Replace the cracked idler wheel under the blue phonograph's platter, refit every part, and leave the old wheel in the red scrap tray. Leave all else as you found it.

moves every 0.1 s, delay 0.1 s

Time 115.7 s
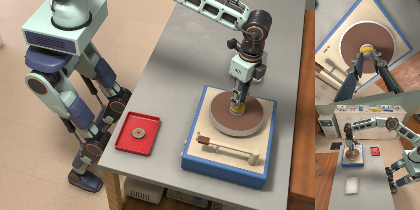C548 R568720451501600500574499567025e489633488

R499500499500553500493
R499500499500556500504
R499500499500556500500
R499499499500556500500
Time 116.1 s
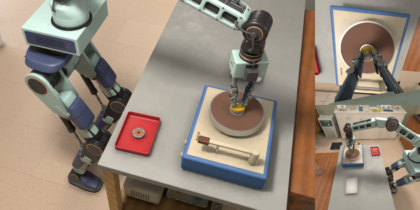C548 R568720451500600500600500495025e491632491

R499499499500556500500
R499499499499556500500
R499499499499556500500
R499499499500556500500
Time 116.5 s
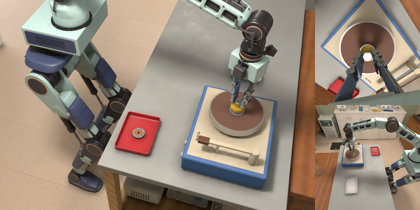C548 R568720451500600500571500429025e493631494

R499499499500556500500
R499499499500556500500
R499499500500555500500
R499499500500556500500
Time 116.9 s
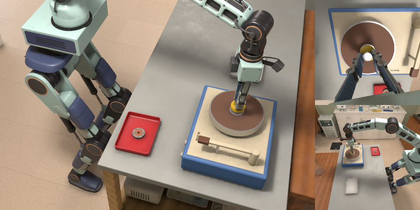C548 R568720451500600500484500401025e495631497

R500499500500556500500
R500499500500556500500
R500499500500556499500
R500499500500555499500
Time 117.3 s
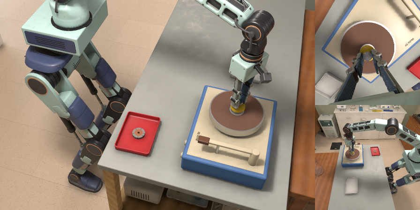C548 R568720451500600500422500438025e497632500

R500499500500555500500
R500499500500555500500
R500499500500555499500
R500499500500555499500
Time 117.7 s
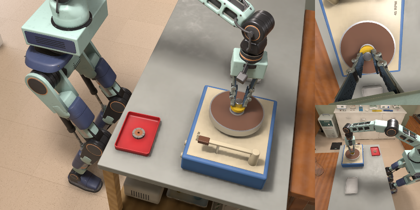C548 R567720451500600500401500516025e499632503

R500499500500555500500
R500499500500556500500
R500499500500556500500
R500499500500554500500
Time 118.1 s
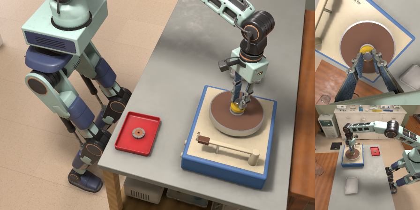C548 R567720451500600501456500590025e500633506

R500499500500555500500
R500499501500551500500
R500498501500531500500
R500498501500511500500
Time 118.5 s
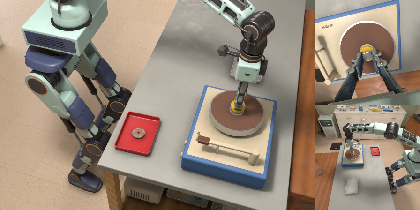C548 R567720451500600500530500595025e502635508

hold
hold
R500498500500497500512
R500498500500492500500
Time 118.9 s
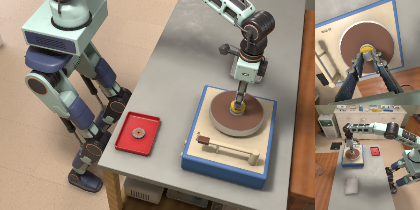C548 R567720451500600500534500594025e502635509

R500499500500476500500
R499502500500459500500
R499501500500450500500
R499500500499446500500
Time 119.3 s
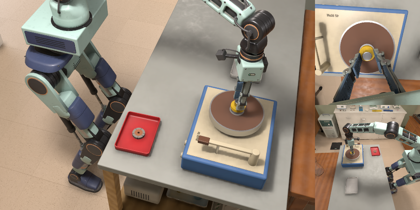C548 R568720451500600500499500600037e502634508

R500500499499445500500
R500500500500445501500
R500500500500445501500
R500500500500445500500
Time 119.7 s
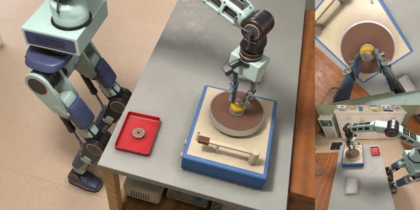C548 R567720451500600500419500559037e500632505

R500500500500445500500
R500500499500445501500
R500500500500445501500
R500500500500445500500
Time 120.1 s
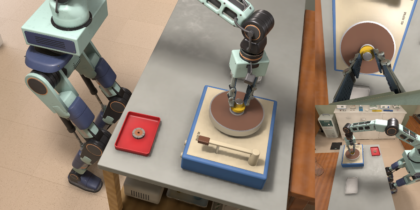C548 R567720451500600500402500479037e498632502

R500500500500445500500
R500500500500445501500
R500500500500445501500
R500500499500446500500
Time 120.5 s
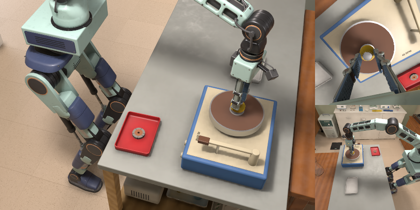C548 R568720451500600500450500413037e496631499

R500500500500445500500
R500500500500445500500
R500500500500446500500
R499501499499445501500
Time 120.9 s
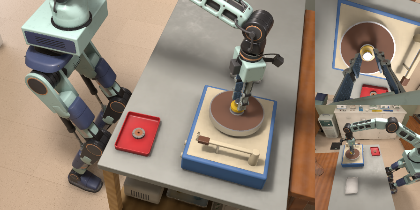C548 R568720451500600500530500405037e494631496

R500501500499444501500
R500500500500445500500
R500500500500446500500
R500500500500445501500
